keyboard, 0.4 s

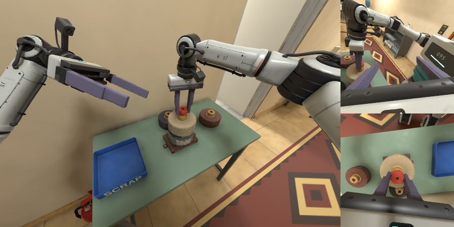R 57 332 403, 0 100 0, -98 0 -21, 43. L -89 157 249, 91 32 -26, -10 -43 -90, 128. Base. Head -7 41. Camera 558, 0 66 75, 100 0 0

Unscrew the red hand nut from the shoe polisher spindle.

R> w1 e1 z16
